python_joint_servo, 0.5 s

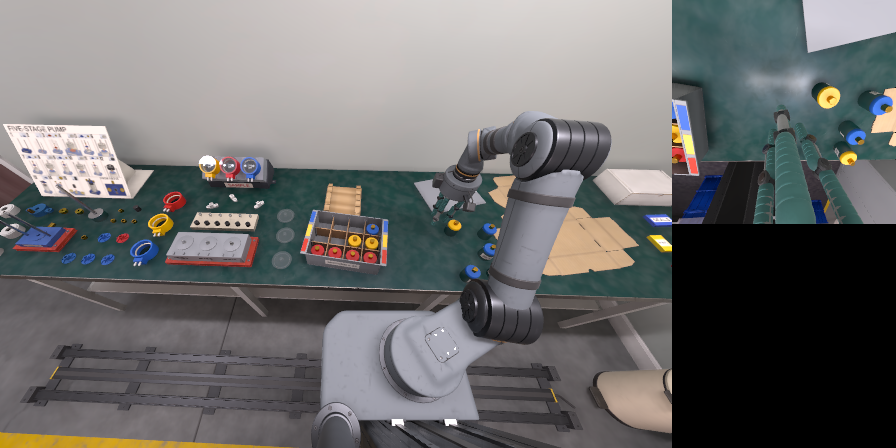R joints 64 -55 31 100 -15 59 -69, 497 -197 126, -1 1 -100, 70 -71 -2, 36. Torso joints 740. Base. Head 0 54. Camera 13 169 764, 58 0 -81, 0 -100 0
arm.servo_j([1.119, -0.965, 0.539, 1.741, -0.265, 1.025, -1.210])
arm.gripper.move(0.036)
torso.move(0.740)
base.move(0.000, 0.000, 0.000)
head.move(0.000, 0.950)

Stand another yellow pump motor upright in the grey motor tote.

arm.servo_j([1.151, -0.797, 0.700, 1.484, -0.311, 1.134, -1.435])
head.move(-0.002, 0.950)
